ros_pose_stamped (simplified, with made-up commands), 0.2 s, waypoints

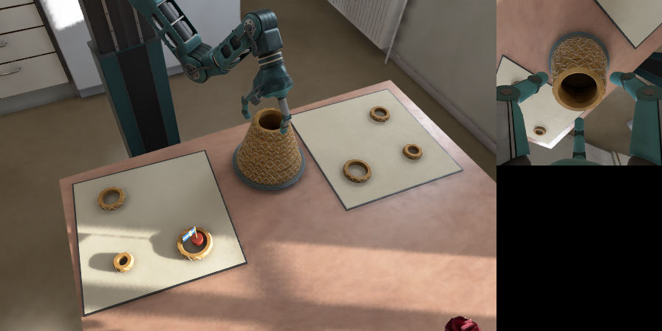R 526 173 210, 0 0 -100, -100 8 0, 108, tips 0 -63 152, 54 31 153, -54 31 153. Base. Camera 1141 -309 948, -52 35 -78, 55 83 0
pose: {position: {x: 0.5264, y: 0.1728, z: 0.2100}, orientation: {x: 0.680, y: -0.733, z: -0.002, w: 0.000}}
gripper: {position: 0.1083}
thumb: {thumb_x: 0.0000, thumb_y: -0.0625, thumb_z: 0.1525}
index: {index_x: 0.0539, index_y: 0.0311, index_z: 0.1525}
middle: {middle_x: -0.0541, middle_y: 0.0313, middle_z: 0.1527}
base: {forward: 0.0000, left: 0.0000, turn_left: 0.000}

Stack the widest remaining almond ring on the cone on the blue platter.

pose: {position: {x: 0.5404, y: 0.1360, z: 0.2219}, orientation: {x: 0.651, y: -0.759, z: -0.002, w: 0.000}}
gripper: {position: 0.1086}
thumb: {thumb_x: 0.0000, thumb_y: -0.0634, thumb_z: 0.1524}
index: {index_x: 0.0539, index_y: 0.0318, index_z: 0.1525}
middle: {middle_x: -0.0540, middle_y: 0.0313, middle_z: 0.1526}
